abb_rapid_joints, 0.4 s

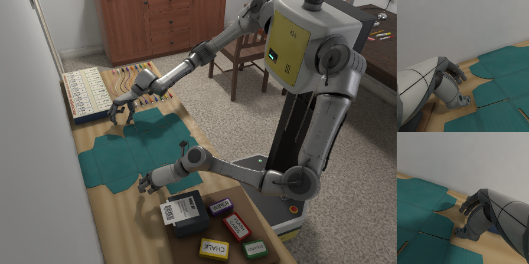R joints 26 35 -37 85 23 -33 49, 743 -236 24, 26 34 -91, 96 0 27, 42, tips 14 23 133, 25 81 135, 7 81 135, -11 43 71. L joints 31 39 -59 92 -7 -47 97, 701 161 24, 32 -28 -90, -94 -19 -27, 42, tips 14 -23 133, 26 -81 135, 6 -81 135, -11 -43 71. Torso joints 758. Base. Camera 779 806 911, -27 -67 -69, -94 35 3
T_ROB_R: MoveAbsJ [26.2,35.4,-36.7,84.6,22.8,-33.2,48.8], vmax, fine, tool0;
T_ROB_R: g_MoveTo 42.0;
T_ROB_R: Set_thumb [14.1,22.9,133.3];
T_ROB_R: Set_index [25.4,80.8,135.2];
T_ROB_R: Set_middle [6.5,81.4,135.0];
T_ROB_R: Set_ring [-10.8,43.5,71.3];
T_ROB_L: MoveAbsJ [31.1,38.8,-58.7,92.2,-6.7,-46.6,96.6], vmax, fine, tool0;
T_ROB_L: g_MoveTo 41.7;
T_ROB_L: Set_thumb [14.1,-22.7,133.3];
T_ROB_L: Set_index [25.6,-80.7,135.3];
T_ROB_L: Set_middle [6.4,-80.6,135.3];
T_ROB_L: Set_ring [-10.8,-43.5,71.4];
Set_torso [757.7];
Set_base [0.0,0.0,0.0];

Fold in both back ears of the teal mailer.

T_ROB_R: MoveAbsJ [25.8,33.8,-36.2,85.5,20.4,-34.5,49.7], vmax, fine, tool0;
T_ROB_R: g_MoveTo 47.8;
T_ROB_R: Set_thumb [13.1,17.0,135.3];
T_ROB_R: Set_index [25.7,80.8,135.2];
T_ROB_R: Set_middle [7.3,81.5,134.8];
T_ROB_R: Set_ring [-10.8,43.5,71.4];
T_ROB_L: MoveAbsJ [32.0,37.6,-59.6,92.2,-7.5,-48.1,97.5], vmax, fine, tool0;
T_ROB_L: g_MoveTo 48.0;
T_ROB_L: Set_thumb [13.0,-17.1,134.4];
T_ROB_L: Set_index [25.6,-80.8,135.3];
T_ROB_L: Set_middle [6.4,-80.8,135.3];
T_ROB_L: Set_ring [-10.1,-43.5,71.5];
Set_base [0.1,0.0,0.0];
